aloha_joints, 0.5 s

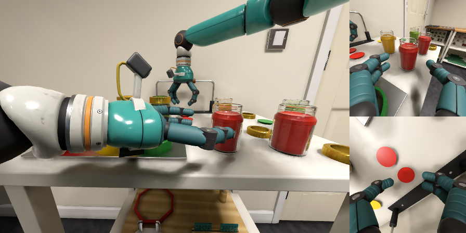R joints 121 57 -88 68 103 -85 7, 640 -219 857, 0 0 -100, 87 49 0, 56, tips 0 -37 135, 12 36 136, -12 36 136. L joints 114 47 -111 133 135 40 32, 353 -138 863, 19 -97 -16, -98 -19 -1, 78, tips 0 49 145, 12 -47 147, -12 -47 147. Torso joints 356. Base. Camera 180 -30 927, 92 -31 -25, -32 -95 0
[1.995, 0.813, -1.939, 2.319, 2.348, 0.706, 0.565, 0.62, 0.000, 0.049, 0.145, 0.012, -0.047, 0.147, -0.012, -0.047, 0.147, 2.103, 1.000, -1.531, 1.186, 1.790, -1.489, 0.117, 0.44, 0.000, -0.037, 0.135, 0.012, 0.036, 0.136, -0.012, 0.036, 0.136, 0.356, 0.000, 0.000, 0.000]

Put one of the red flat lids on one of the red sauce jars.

[1.982, 0.758, -1.930, 2.270, 2.364, 0.717, 0.558, 0.62, 0.000, 0.048, 0.145, 0.012, -0.047, 0.147, -0.012, -0.048, 0.147, 2.073, 1.008, -1.531, 1.185, 1.778, -1.465, 0.103, 0.44, 0.000, -0.037, 0.135, 0.012, 0.035, 0.137, -0.012, 0.035, 0.137, 0.356, 0.000, 0.000, 0.000]
